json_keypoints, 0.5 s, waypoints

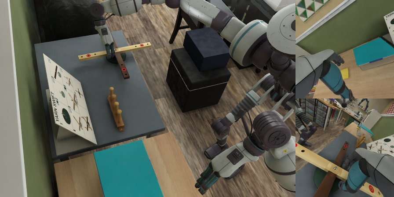R 623 -752 58, -4 0 -100, 27 96 -1, 47, tips 21 24 153, 34 91 155, 9 91 154. L 765 235 345, 0 0 -100, -100 0 0, 119, tips 22 14 152, 30 -130 154, 6 -130 154. Base. Camera 1218 364 1210, -40 -47 -78, -82 57 8
{"right": {"points": [627.0, -751.4, 177.9, 613.6, -783.6, 58.3, 631.5, -719.6, 57.6], "thumb": [21.3, 24.1, 153.1], "index": [33.9, 91.2, 154.8], "middle": [8.7, 91.0, 154.3]}, "left": {"points": [765.5, 234.8, 465.2, 695.5, 234.5, 345.5, 834.5, 234.5, 344.9], "thumb": [21.5, 13.6, 151.9], "index": [29.9, -129.6, 153.6], "middle": [5.8, -130.1, 154.5]}, "base": [0.0, 0.0, 0.000]}

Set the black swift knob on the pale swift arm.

{"right": {"points": [634.9, -750.5, 229.8, 620.2, -782.3, 110.3, 641.0, -718.9, 109.5], "thumb": [20.9, 24.1, 153.2], "index": [33.8, 91.3, 154.8], "middle": [8.8, 91.1, 154.1]}}
